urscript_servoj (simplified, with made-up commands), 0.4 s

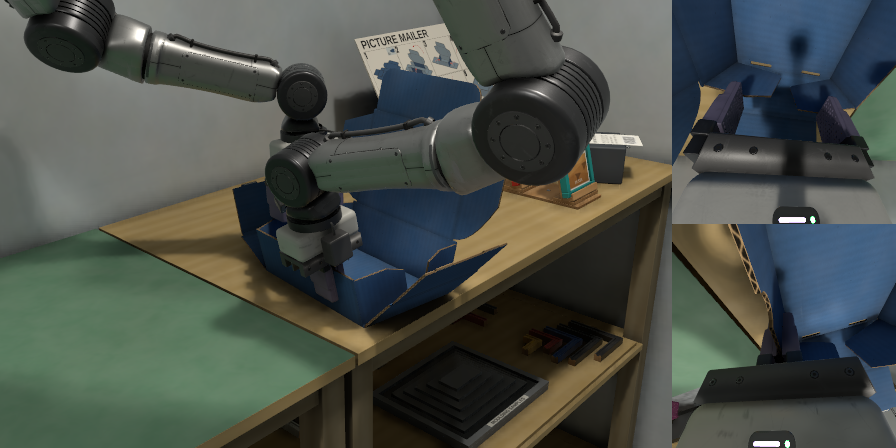R joints 6 34 -68 104 8 -78 15, 250 -167 39, 16 -12 -98, 79 -58 20, 3. L joints 42 0 -86 66 44 -74 -56, 419 -82 89, 0 -1 -100, -81 59 -1, 92. Torso joints 635. Base. Camera -616 -434 488, 89 26 -37, 28 -96 -2
right: servoj([0.1091, 0.6010, -1.1845, 1.8233, 0.1335, -1.3548, 0.2554])
right: rq_move(248)
left: servoj([0.7386, 0.0008, -1.4986, 1.1499, 0.7702, -1.2993, -0.9747])
left: rq_move(6)
set_torso([0.635])
set_base([0.000, 0.000, 0.0000])

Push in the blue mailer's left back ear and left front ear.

right: servoj([0.1088, 0.5989, -1.1812, 1.8196, 0.1359, -1.3551, 0.2597])
right: rq_move(196)
left: servoj([0.7345, -0.0013, -1.5002, 1.1414, 0.7741, -1.2993, -0.9771])
set_base([0.000, 0.000, -0.0001])
